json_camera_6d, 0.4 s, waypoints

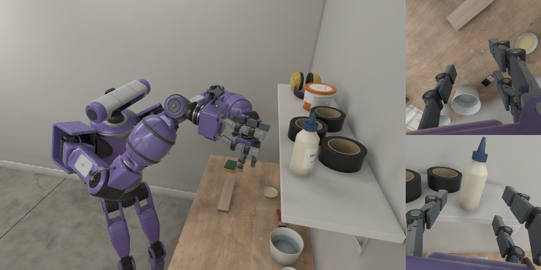R 154 -2 697, 91 32 -27, -39 46 -80, 84. L 203 146 1263, 0 86 50, 62 -39 68, 60. Camera 1064, 0 -87 -50
{"right": {"position": [0.154, -0.002, 0.697], "rotation": [0.131, -0.830, -0.542, -0.393, 0.458, -0.797], "gripper": 0.084}, "left": {"position": [0.203, 0.146, 1.263], "rotation": [-0.788, -0.313, 0.530, 0.616, -0.395, 0.682], "gripper": 0.060}}

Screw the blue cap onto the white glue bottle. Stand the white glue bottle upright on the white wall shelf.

{"done": true}
